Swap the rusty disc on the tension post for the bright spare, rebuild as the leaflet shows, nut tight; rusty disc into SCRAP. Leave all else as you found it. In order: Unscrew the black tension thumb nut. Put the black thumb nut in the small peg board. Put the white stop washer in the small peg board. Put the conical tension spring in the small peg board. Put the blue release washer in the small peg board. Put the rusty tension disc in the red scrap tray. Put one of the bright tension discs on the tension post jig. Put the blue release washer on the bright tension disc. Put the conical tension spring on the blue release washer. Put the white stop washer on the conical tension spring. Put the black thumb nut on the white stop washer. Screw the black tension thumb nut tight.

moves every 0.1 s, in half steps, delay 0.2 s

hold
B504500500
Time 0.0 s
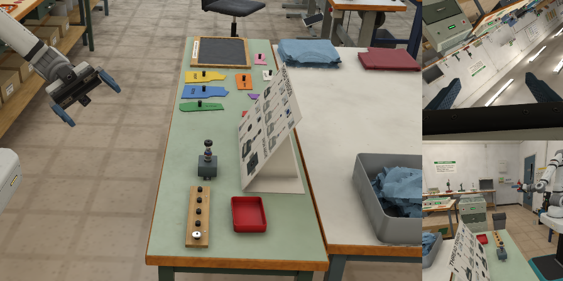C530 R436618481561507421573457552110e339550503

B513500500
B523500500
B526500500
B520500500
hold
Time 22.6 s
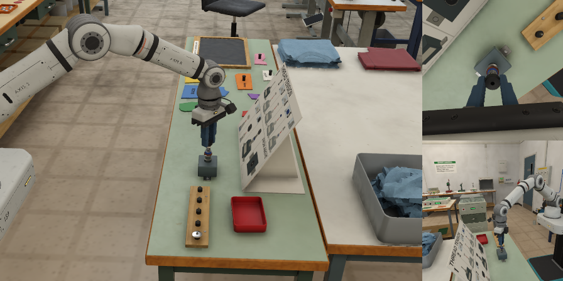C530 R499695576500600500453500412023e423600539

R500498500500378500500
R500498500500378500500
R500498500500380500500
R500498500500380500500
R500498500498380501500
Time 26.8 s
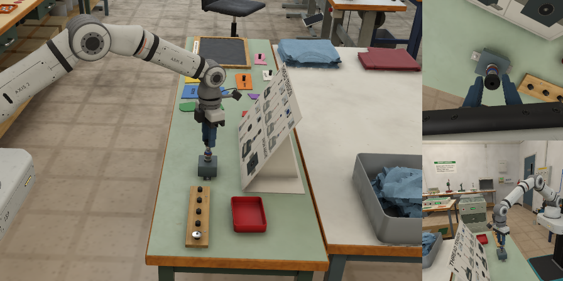C530 R499695576500600500526500403031e423600539

R500498500500612500500
R500500500500612500500
R500500500499612498500
R500500500499614498500
R498498501500614500500
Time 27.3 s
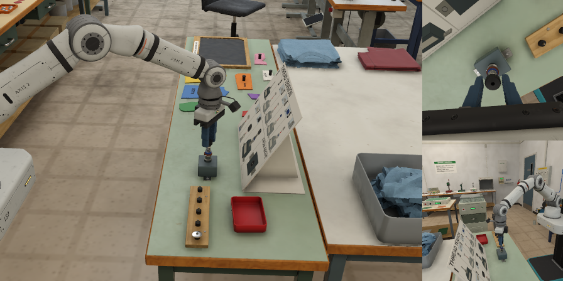C530 R499695576500600500434500425031e423600539

R500500500500614500500
R499500498500612500500
R500500500499612498500
R500498500499612498500
R500498500500606500500
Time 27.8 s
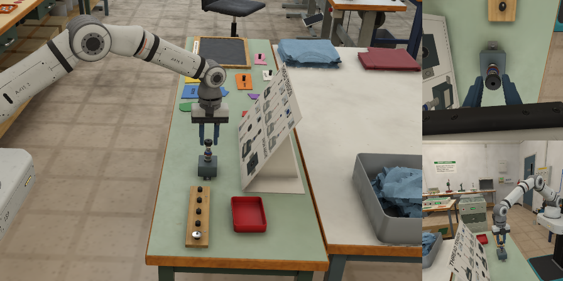C530 R499695576500600500401500513031e423600539

R500500500500570500500
hold
R498500501
R498498501500500500469
hold
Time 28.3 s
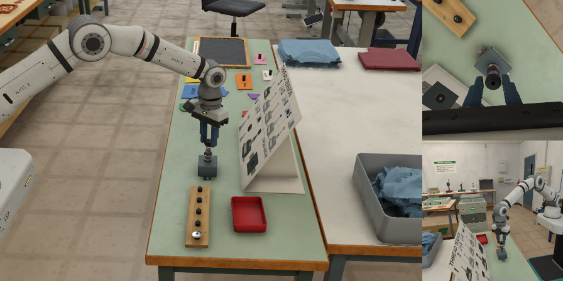C530 R499695576500600500426500567031e423600539

R500500500
hold
hold
hold
R500500500500454500500
R500500500500406500500
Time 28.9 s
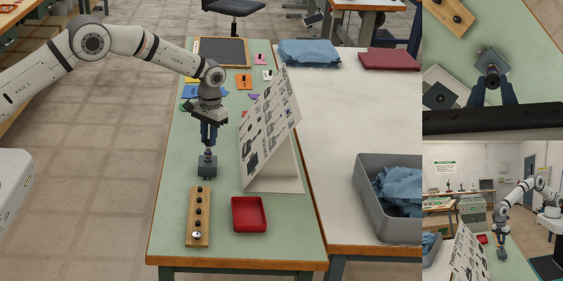C530 R499695576500600500426500567023e423600539

R500500500500380500500
R500500500500380500500
R500500500501380502500
R500500500501380502500
R500500500501380502500
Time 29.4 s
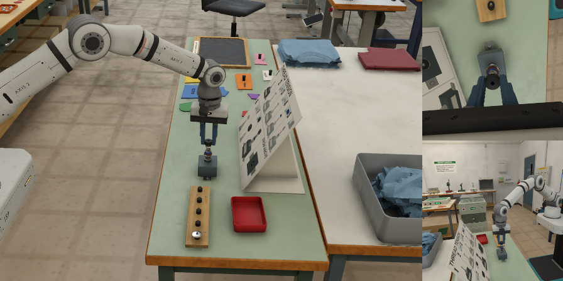C530 R499695576500600500402500481023e423600539

R500500500501380502500
R500500500501380502500
R500500500501380502500
R500500500501380502500
R500500500501380502500
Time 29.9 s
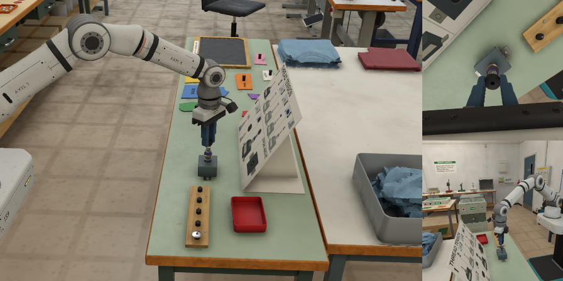C530 R499695576500600500467500406023e423600539

R500500500500380500500
R500500500498378501500
R500500500498378501500
R500500500500380500500
R500500500500380500500
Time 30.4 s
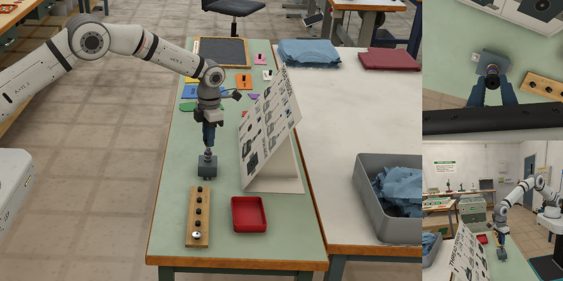C530 R499694576500600500557500418023e423599539

R500500500498380501500
R500500500498380501500
R500500500500380500500
R500500500500378500500
R500500500498378501500
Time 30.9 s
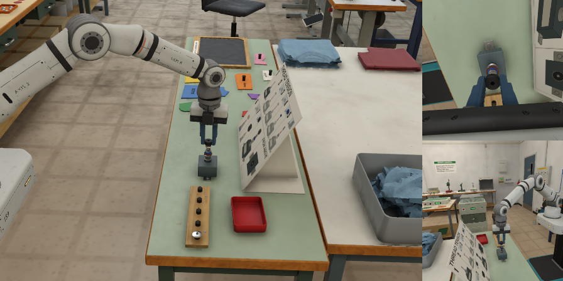C530 R499694576500600500600500508023e423599539

R500500500498380501500
R500500500498380501500
R500500500498380501500
R500500500498388501500
R500500500498426501500
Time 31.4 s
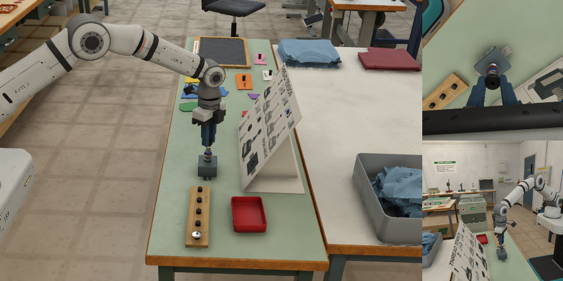C530 R499694576500600500533500594023e423599539

R500500500498468501500
hold
hold
R500500500500500500510
R500500500500500500508
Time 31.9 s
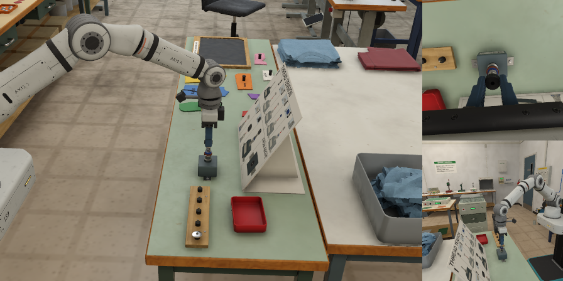C530 R499694576500600500500500600023e423600539

hold
hold
R500500500498508501500
R500500500500544500500
R500500500500584500500
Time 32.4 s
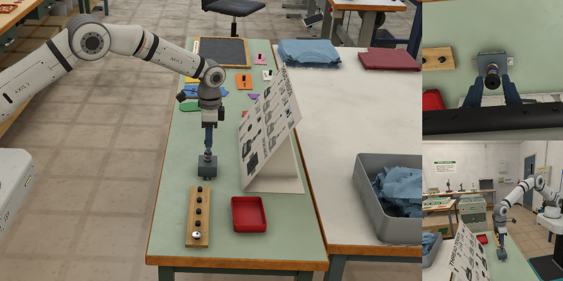C530 R499694576500600500504500600031e423600539

R499498498500608500500
R499498498500612500500
R500500500500612500500
R500500500500614500500
R498500501500614500500
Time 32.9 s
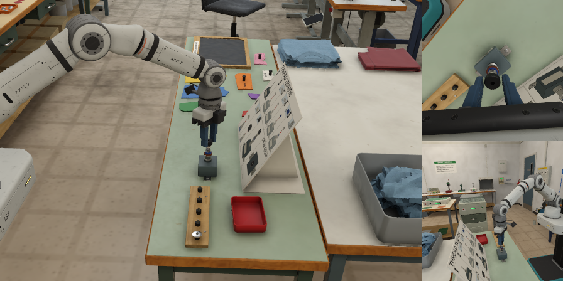C530 R499694576500600500576500564031e423600539

R498500501500612500500
R500498500498612501500
R500498500498614501500
R500500500500614500500
R500500500499612498500
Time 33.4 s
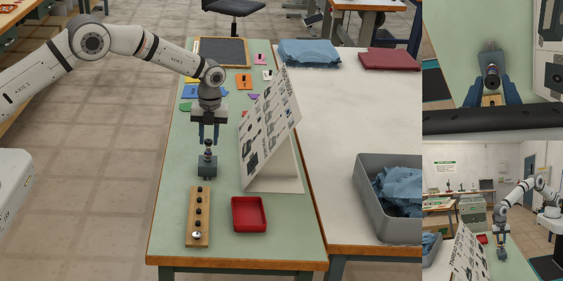C530 R499694576500600500596500472031e423600539

R499500498499612498500
R500500500500612500500
R500500500500614500500
R500498500500614500500
R498500501500612500500
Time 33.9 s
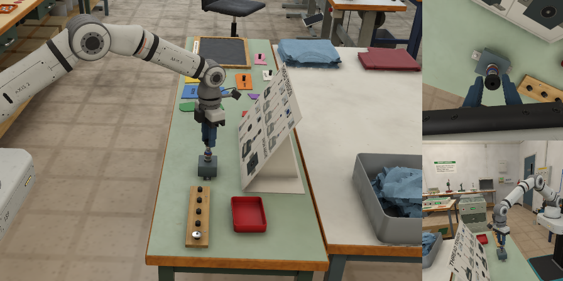C530 R499694576500600500530500405031e423600539

R498498501500612500500
R499500498500612500500
R500500500499614498500
R500500500499614498500
R500498500500612500500
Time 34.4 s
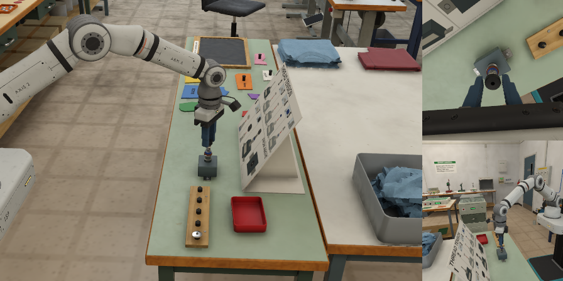C530 R499695576500600500437500422031e423600539

R499498498500612500500
R499500498500612500500
R498500501499614498500
R500500500499614498500
R500500500499612498500
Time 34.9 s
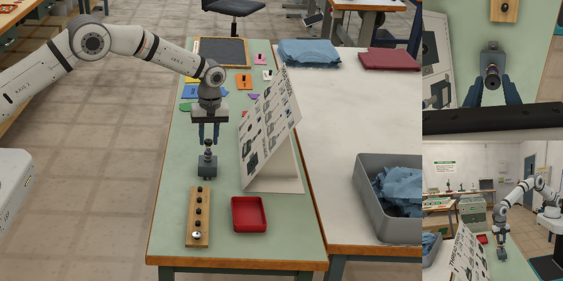C530 R499695576500600500400500509031e423600539

R500498500502604499500
R500500500502570499500
R500498500500530500500
hold
R500500500500500500469
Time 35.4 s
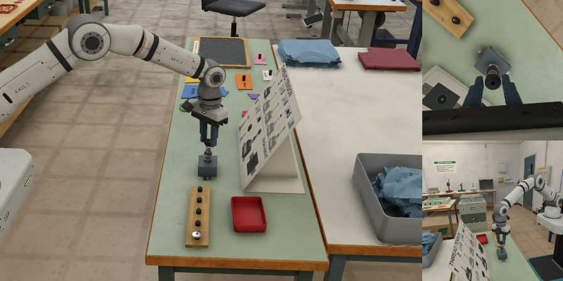C530 R499694576500600500430500571031e423600539

R500500500
hold
hold
hold
hold
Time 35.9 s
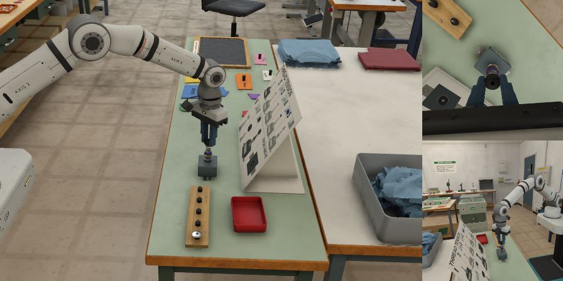C530 R499694576500600500430500571023e423600539

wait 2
R500500500500456500500
R500500500500414500500
R500500500500390500500
R500500500500390500500
R500500500500390500500
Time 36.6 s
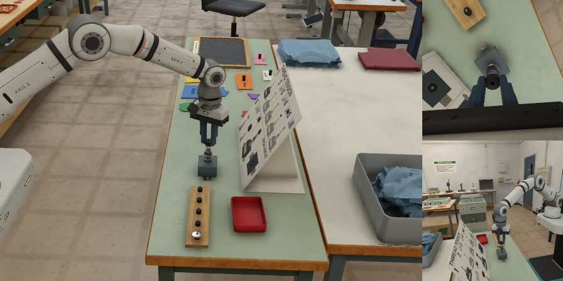C530 R499694576500600500405500532023e423600539

R500500500500390500500
R500500500500390500500
R500500500500390500500
R500500500500388500500
R502500499500388500500
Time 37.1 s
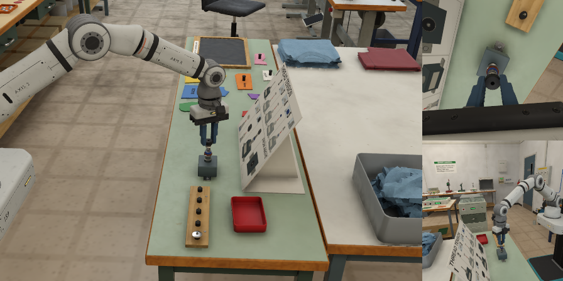C530 R499694576500600500426500433023e423600539

R502500499500390500500
R502500499500390500500
R502500499500390500500
R502500499500390500500
R500500500498390501500
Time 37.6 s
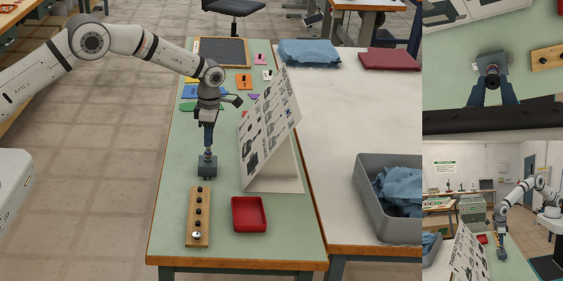C530 R499694576500600500503500400023e423599539

R500500500498388501500
R500500500500388500500
R500500500500390500500
R500500500500390500500
R500500500498390501500
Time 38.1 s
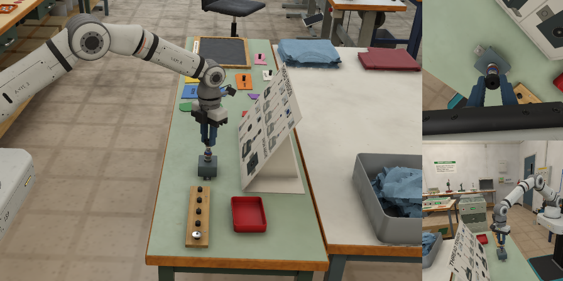C530 R499694576500600500584500445023e423599539

R500500500500390500500
R500500500500390500500
R500500500500390500500
R500498500500396500500
R500498500500432500500
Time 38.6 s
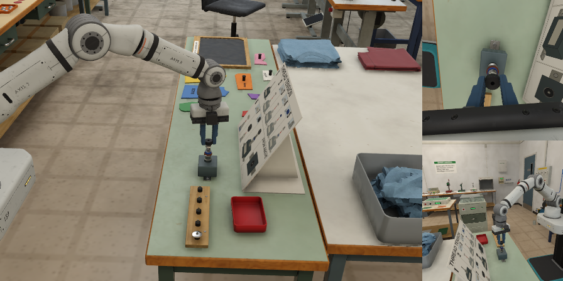C530 R499694576500600500593500537023e423600539

R500498500500472500500
R500496500
R500494500
R500494500500500500500
hold
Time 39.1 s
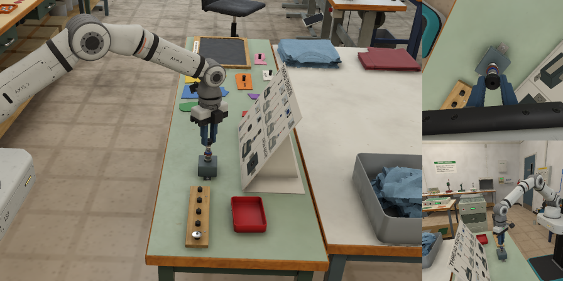C530 R499694576500600500578500563023e423599539

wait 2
R500496500
R499490498
R499476498
R498466497500502500500
R498470489500512500500
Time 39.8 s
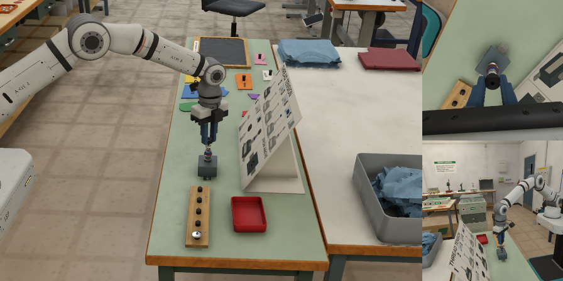C530 R499691576500600500578500563023e422598538

R497482480500524500500
R495490473500532500500
R494494468500536500500
R495498470500536500500
R496500474500536500500
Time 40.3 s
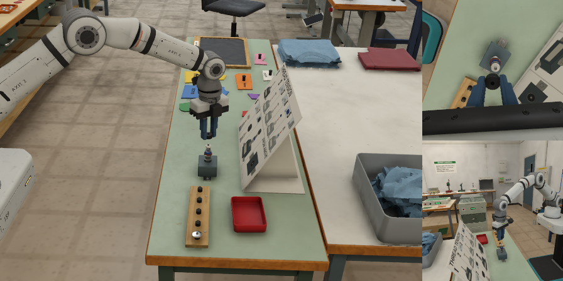C530 R498687571500600500589500546023e420594535

R495506477500536500500
R496510474500538500500
R494516468500538500500
R494520464500538500500
R492524460498536501500
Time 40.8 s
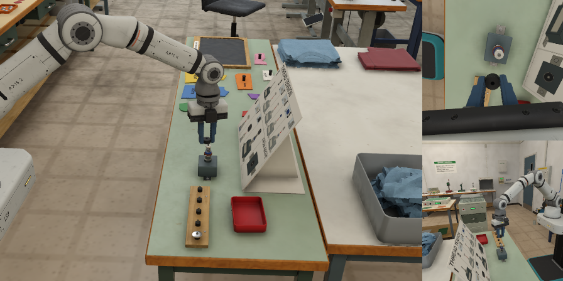C530 R497688565500600500598500518023e420591532

R493528458500536500500
R493532458500536500500
R495532461500536500500
R495530465500538500500
R495530465500538500500
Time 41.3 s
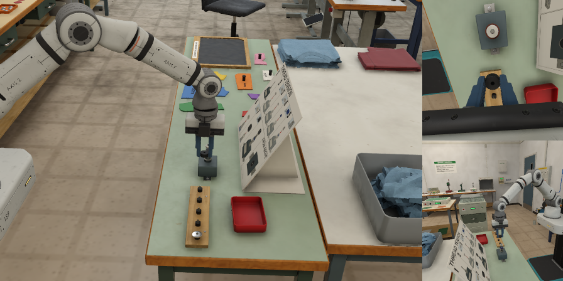C530 R495695555500600500599500486023e421590528

R492530465500536500500
R493532466500534500500
R495532473500530500500
R497528480500522500500
R497516492498512501500
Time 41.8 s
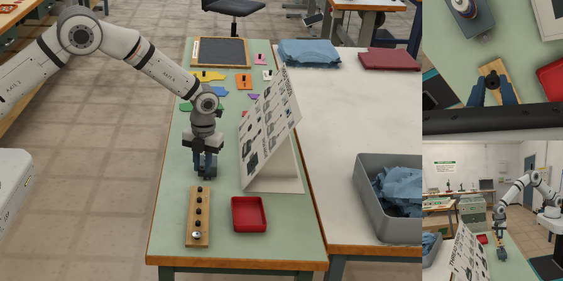C530 R494704546500600501589500454023e423592524

hold
hold
hold
R497512499
R494524499
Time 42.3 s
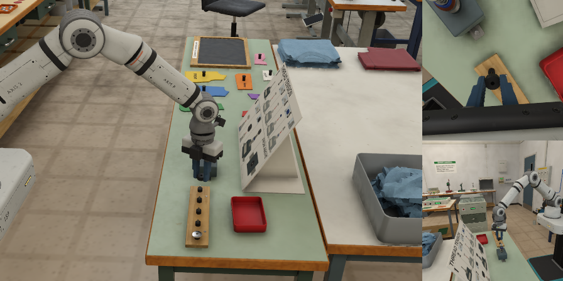C530 R494706545500600500586500449023e423593524

R494528499
R497520499
R498516501
R500516500
R500514500
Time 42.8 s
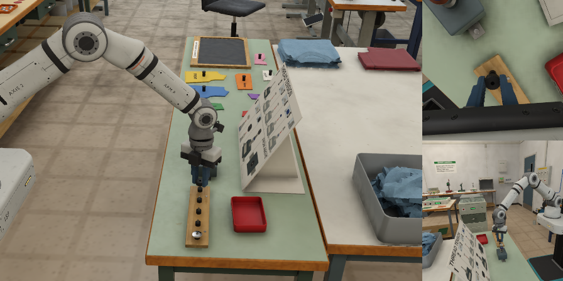C530 R493712545499600500586500449023e425595525

R500510500502500499513
R500506500
hold
R500500500
hold
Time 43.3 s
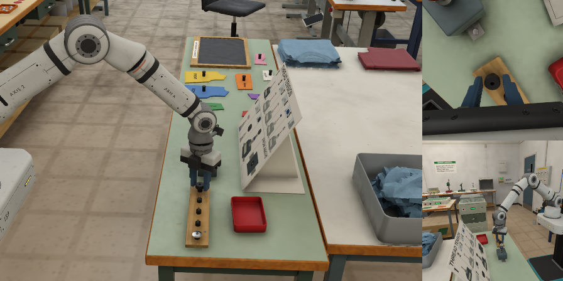C530 R493714545500600501586500449036e426596525

hold
R500480500
R500458504499502498494
R504442521504512495500
R506440541510522489500
R513442555512528485500
R513442563514530484500
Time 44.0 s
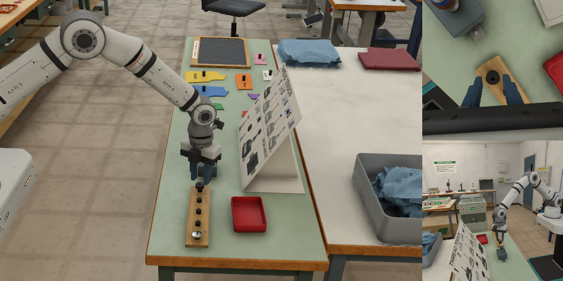C530 R494706547502600502583499445030e422591525

R514444569514532484500
R515446570515530486500
R515456566515530486500
R514470560514530484500
R511484552514530484500
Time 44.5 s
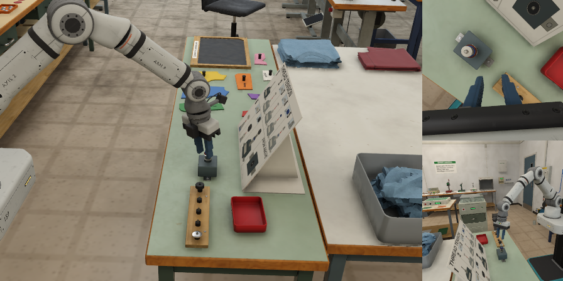C530 R497692564517598511566497425030e415584529

R509494549512528485500
R507514538511524488500
R506530529509516492500
R504540514504508495500
R500536504
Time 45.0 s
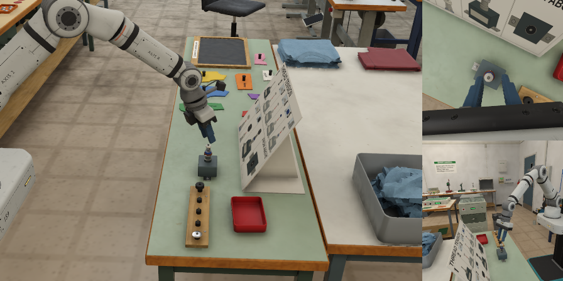C530 R499691575531594516546500411030e413585534

R498524501
R500508500
hold
hold
R500500500500500500483
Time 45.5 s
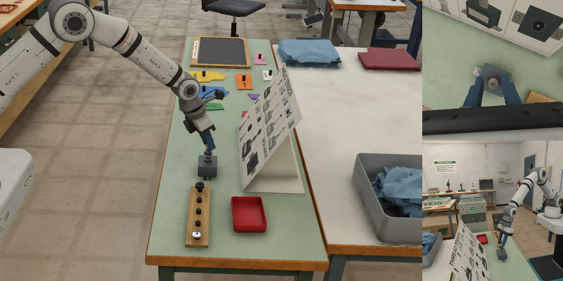C530 R500697577533593516544500410030e415587535

hold
hold
hold
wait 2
R500494500500500500496
R500486500
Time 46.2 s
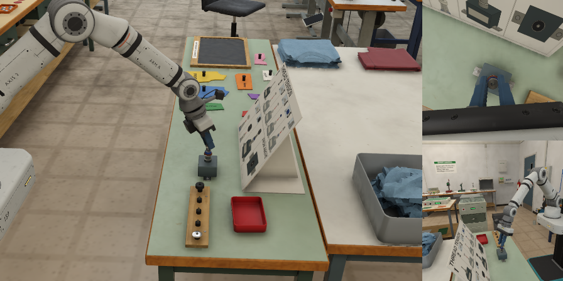C530 R500697577533593516544500410017e415587535

R500480500
R500478500
R498472497
R497462492500502500500
R494466468500506500500
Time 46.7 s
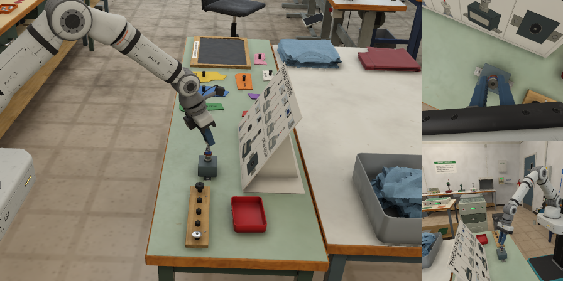C530 R500693577533593516544500410016e413585534

R493482431500512500500
R489508403501516502500
R487530395500516500500
R485546396498516501500
R485552399498516501500
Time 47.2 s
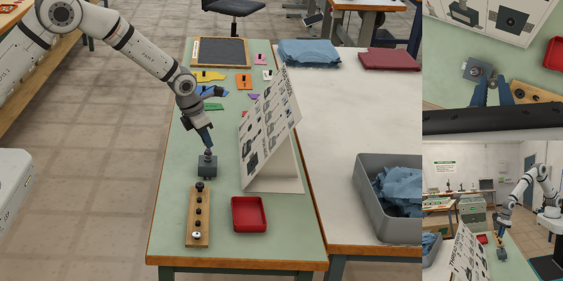C530 R498691560535593513535500406016e411579526

R487554400500516500500
R487554402500516500500
R488550420500512500500
R492542446500508500500
R497528472
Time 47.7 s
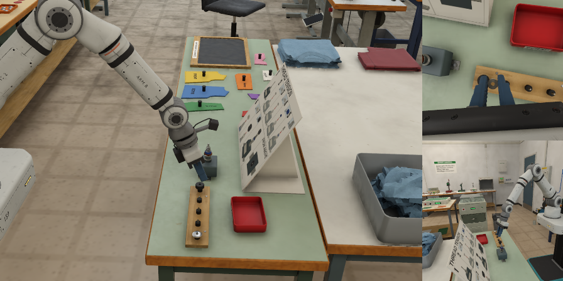C530 R495704536536593509523500403016e415580517

R497514488498504501500
hold
hold
hold
R500510500
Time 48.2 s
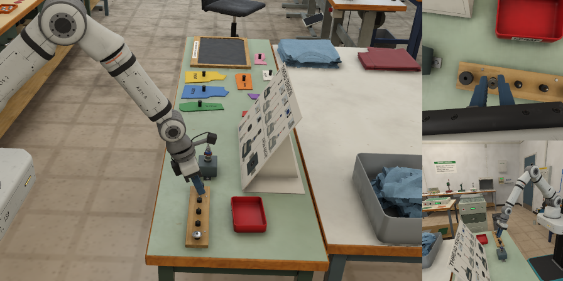C530 R494708532536593507520500402016e416582516

R501518502
R503522501
R502518499
R499514498
R498514501
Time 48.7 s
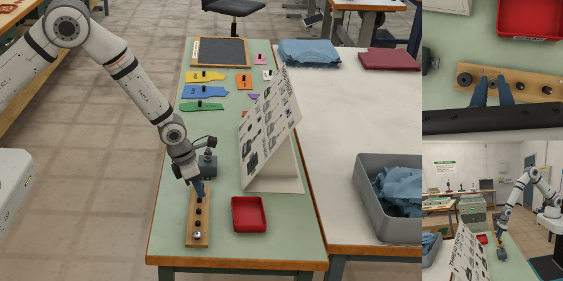C530 R494712532535593507520500402016e419584516

R498512501
R500510500500500500514
R500506500
R500502500
hold
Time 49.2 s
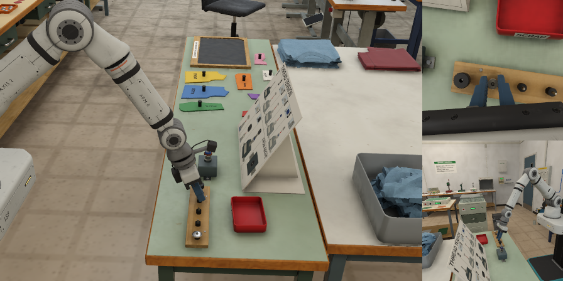C530 R494714532535593507520500402025e420586517

hold
hold
R500480500
R500460504500498500500
R503440528500494500500
R507436557500490500500
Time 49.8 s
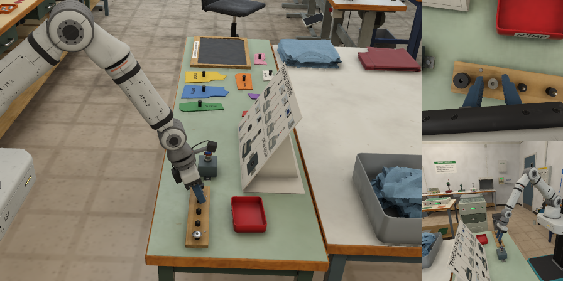C530 R495712532536593507520500402030e418584516

R511438583500488500500
R513444593500486500500
R513448598500486500500
R514450599500486500500
R514456602500484500500
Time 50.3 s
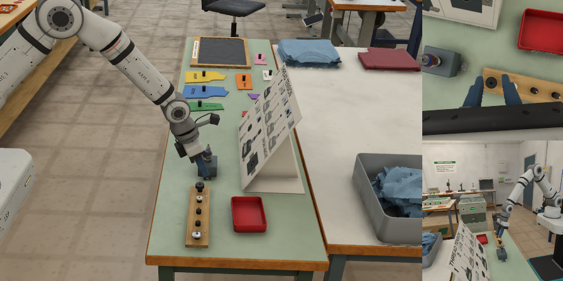C530 R497697549535593510529500404030e412580524

R513466600501482502500
R510488588501484502500
R507510569500488500500
R505534542500492500500
R503546520
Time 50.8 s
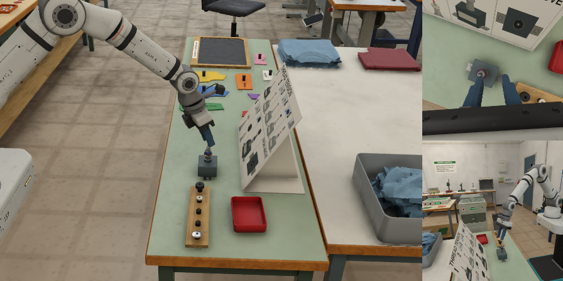C530 R500690573532594515542500409030e412583533

R500548504
R498540501
R499524498
hold
hold
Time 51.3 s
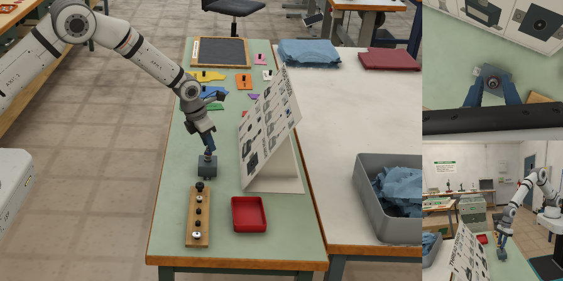C530 R500700577532594515544500410030e416589536

hold
hold
R500498500500500500481
hold
hold
hold
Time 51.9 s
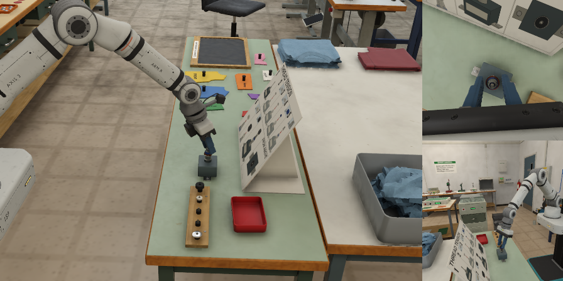C530 R500700577532593516544500410024e416589536

hold
hold
R498494501
R498484501
R500476500
